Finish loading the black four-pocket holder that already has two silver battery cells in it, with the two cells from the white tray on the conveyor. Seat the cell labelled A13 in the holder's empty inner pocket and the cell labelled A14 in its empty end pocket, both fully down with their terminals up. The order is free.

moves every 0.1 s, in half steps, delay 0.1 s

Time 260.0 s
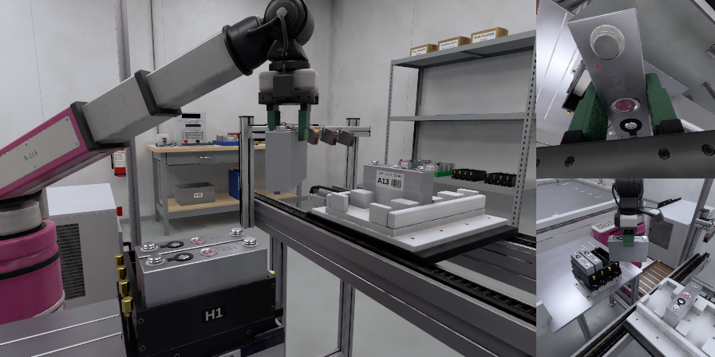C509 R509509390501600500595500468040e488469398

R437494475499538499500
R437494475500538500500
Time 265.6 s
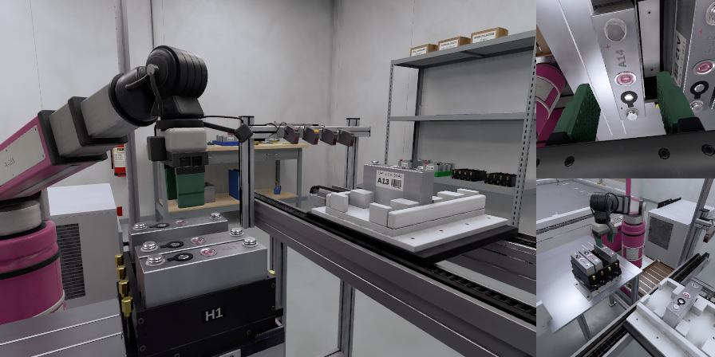C509 R470531373504600499551497414061e447491385

R558474528490478479500
R563476531488474476500
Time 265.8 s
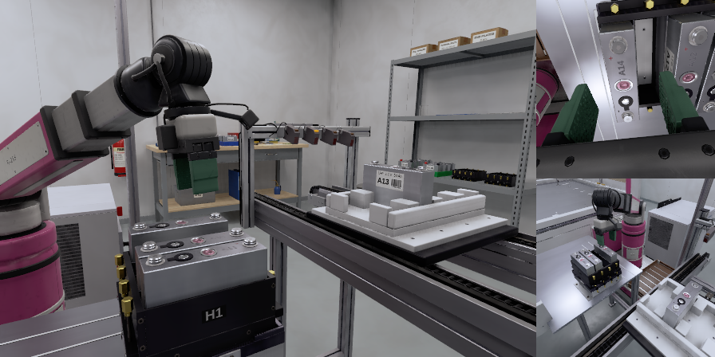C509 R473528374509600497555493417064e448487387

R565476532486472474500
R565476532486472474500
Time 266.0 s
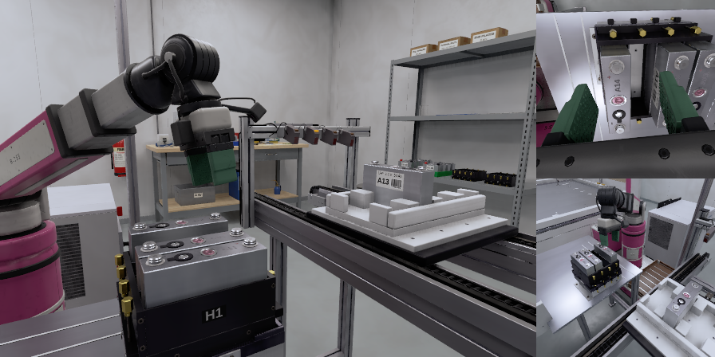C509 R481525378520598493563482425064e450486391

R566478531485474476500
R566478531483474477500
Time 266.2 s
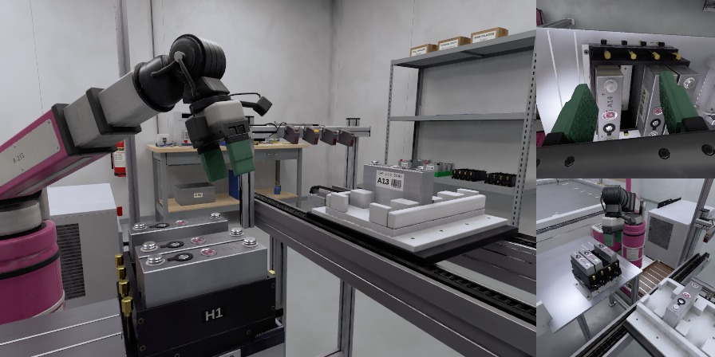C509 R488523381529595491568473432064e452485395

R565476529482476476500
R565476532481476477500
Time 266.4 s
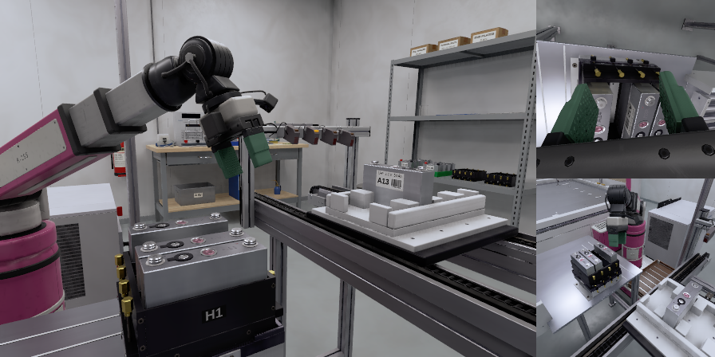C509 R495521384538592488572463441064e455485398

R565476532479476478500
R565476532479476478500
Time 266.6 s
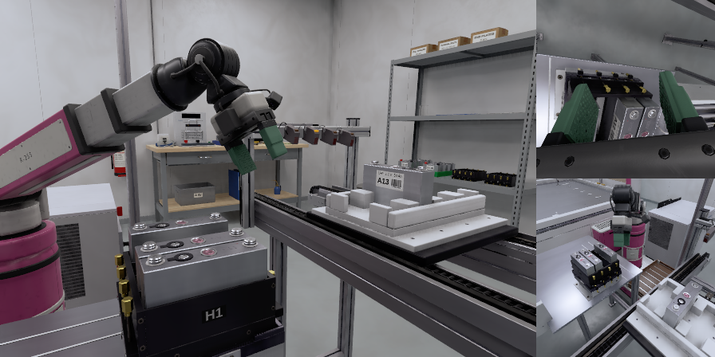C509 R502518388546587486573453450064e457484402

R567476532478476480500
R572476536476474484500
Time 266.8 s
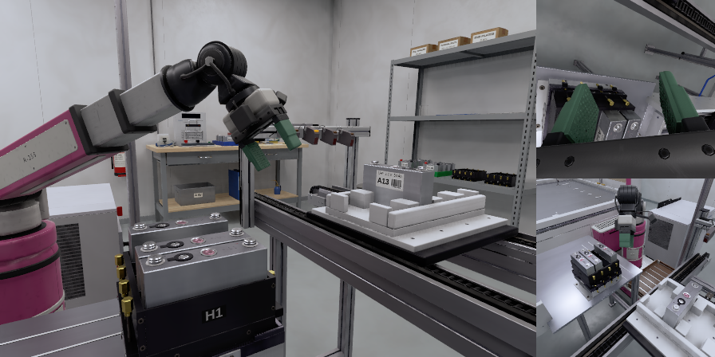C509 R508516391554582484573444460064e459484406

R577480539475472491500
R580484542477472500500
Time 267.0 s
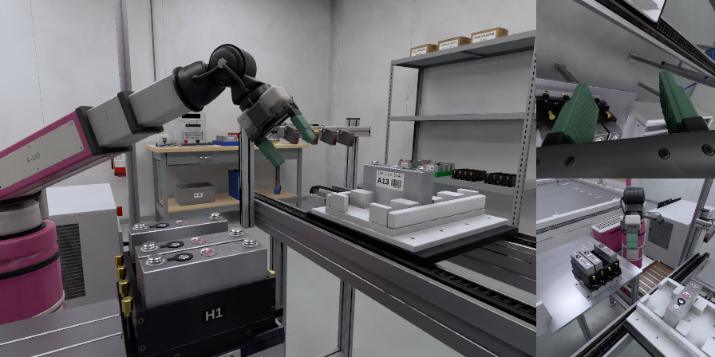C509 R516514395560578482573438473064e463484410

R577490542483472511500
R572496539486474520500
